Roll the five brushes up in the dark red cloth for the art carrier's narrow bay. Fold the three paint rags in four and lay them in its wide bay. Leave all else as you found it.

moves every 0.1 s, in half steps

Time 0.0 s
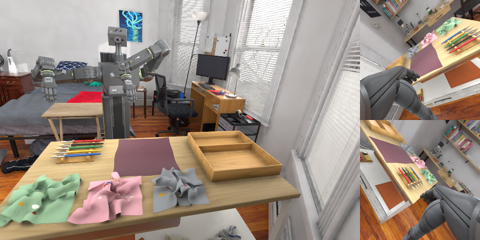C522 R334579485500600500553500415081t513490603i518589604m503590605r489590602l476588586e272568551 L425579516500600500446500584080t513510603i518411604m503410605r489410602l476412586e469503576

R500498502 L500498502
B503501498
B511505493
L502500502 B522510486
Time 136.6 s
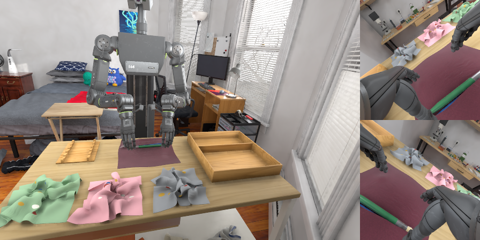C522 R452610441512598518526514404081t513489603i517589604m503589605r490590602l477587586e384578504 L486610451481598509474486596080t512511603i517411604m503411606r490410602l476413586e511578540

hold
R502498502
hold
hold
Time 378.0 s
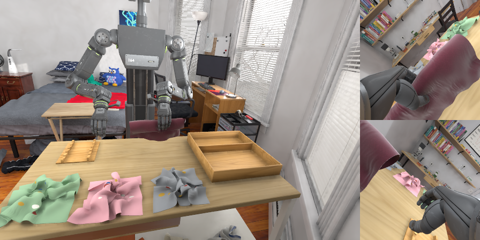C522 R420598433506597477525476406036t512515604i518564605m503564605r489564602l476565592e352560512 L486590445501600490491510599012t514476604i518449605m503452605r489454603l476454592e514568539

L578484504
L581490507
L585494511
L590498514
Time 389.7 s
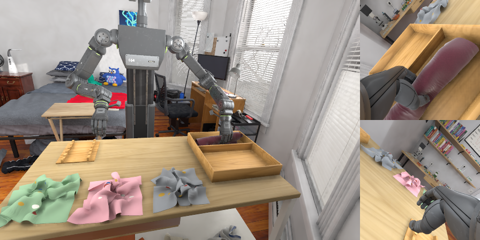C522 R421598433506597477525476406036t512515604i518564605m503564605r489564602l476565592e352560512 L569617473499598521492479597012t515475604i518449606m504452605r490454603l476454592e550547555

L498500502
hold
L496504503
L496506503
L497508505
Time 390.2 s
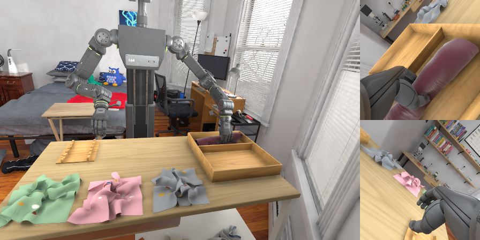C522 R421598433506597477525476406036t512515604i518564605m503564605r489564602l476565592e352560512 L569618473499598521492479597012t515475604i518449606m504452605r490454603l476454592e550548555

L499510504
L499510504
L497510505
L498496502
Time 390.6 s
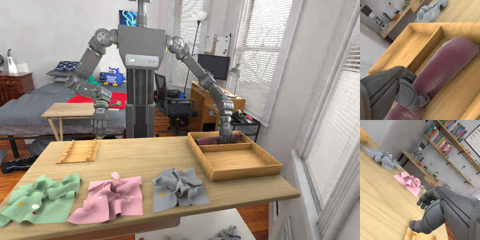C522 R420598433506597477525476406036t512515604i518564605m503564605r489564602l476565592e352560512 L569618473499598520491480598012t515476604i518449606m504452605r490454603l476454592e549548555

hold
hold
hold
L498498502
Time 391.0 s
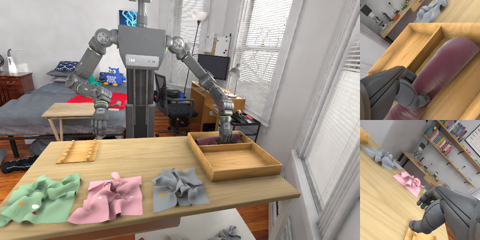C522 R421598433506597477525476406036t512515604i518564605m503564605r489564602l476565592e352560512 L569618473499598521492479597012t515476604i518449606m504452605r490454603l476454592e550548555

hold
hold
hold
hold
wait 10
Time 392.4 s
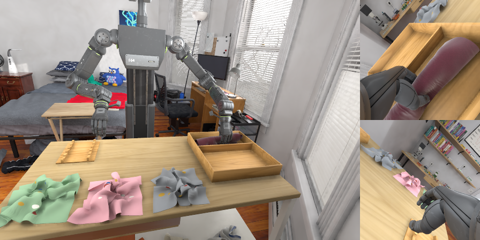C522 R421598433506597477525476406036t512515604i518564605m503564605r489564602l476565592e352560512 L569618473499598521492479597012t515476604i518449606m504452605r490454603l476454592e550548555

Li500509497
Lt498493498i500501499m499496500r499494501l499493502
Lt497509501i500486501m499482501r499484501l498481502
Lt498521500i500480500m500478500r500475500l500472499
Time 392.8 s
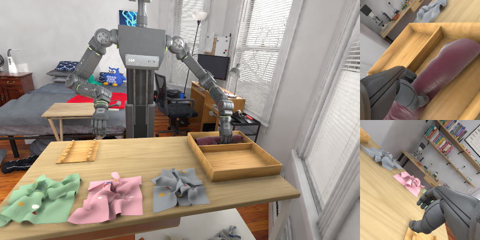C522 R421598433506597477525476406036t512515604i518564605m503564605r489564602l476565592e352560512 L569618474499598521492479597024t513478605i518442606m503441606r489444604l474441594e550548555

Lt499524500i500477499m500477499l500479498
Lt500516499i500486499l502486497
Lt500506500m500493500r500492499l502494498
Li500497500r500494499
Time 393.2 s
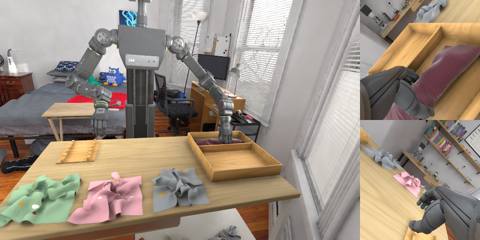C522 R421598433506597477525476406036t512515604i518564605m503564605r489564602l476565592e352560512 L569618474499598521492479597061t513498605i518424605m503423605r489426603l477423591e550548555

hold
Li500498500
hold
hold
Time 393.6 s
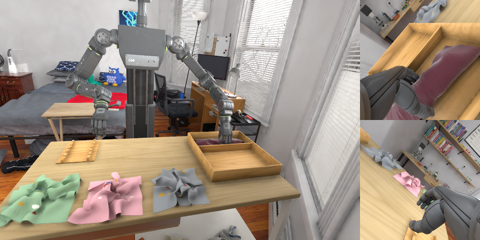C522 R421598433506597477525476406036t512515604i518564605m503564605r489564602l476565592e352560512 L569618473499598521492479597062t513498605i518423606m503423605r489423602l477422591e550548555

hold
hold
Li499499499
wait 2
Lm500500499
